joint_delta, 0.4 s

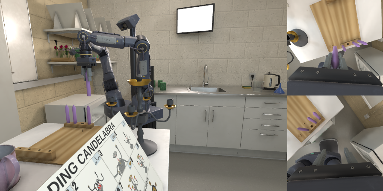R joints -47 -12 -13 104 -24 93 34, 298 -194 1242, 13 0 -99, -1 -100 0, 60. L joints -3 22 31 76 -27 96 44, 446 134 1233, 0 -1 -100, 19 -98 1, 20. Torso joints 573. Base. Camera 904 1024 1330, -70 -69 -20, -70 72 -1

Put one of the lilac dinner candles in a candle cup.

R500501500500500500500500 L564451448432511561484480 B500500500
